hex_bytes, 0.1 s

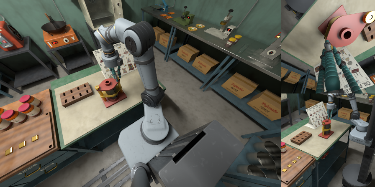R -177 523 491, 0 100 0, -81 0 -59, 29. Base. Camera 747, 0 83 55, 100 0 0

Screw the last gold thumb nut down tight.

8008008008018017F4A75800800800
